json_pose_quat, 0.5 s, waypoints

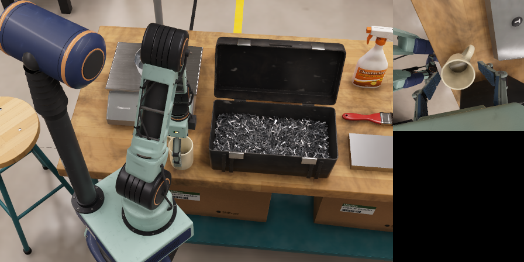R 272 179 877, 0 0 -100, 75 66 0, 108. Camera -271 -617 2282, 36 47 -81, 78 -63 -2
{"arm": {"position": [0.272, 0.179, 0.877], "rotation": [0.002, -0.409, -0.912, 0.000], "gripper": 0.108}}

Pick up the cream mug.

{"arm": {"position": [0.271, 0.179, 0.863], "rotation": [0.000, -0.406, -0.914, -0.002]}}
